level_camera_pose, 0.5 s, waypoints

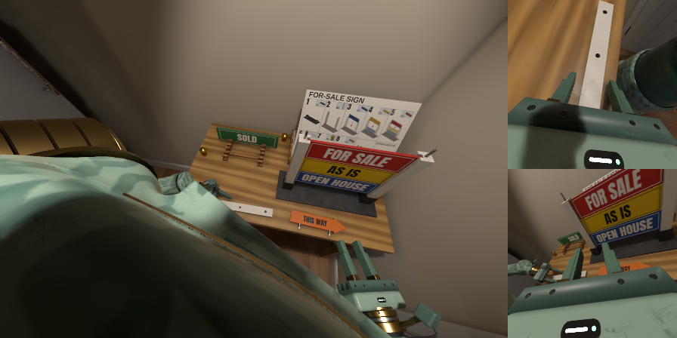R 234 452 58, -6 18 98, 97 23 1, 36. L -116 697 256, 70 71 -13, -18 0 -98, 59. Base. Head 38 58. Camera 717, 0 85 53, 100 0 0
R559613265494518598597523501036 L471674314570571487482500402059 B500500500 E500500

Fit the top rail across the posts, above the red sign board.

L471675314569571487482500402024
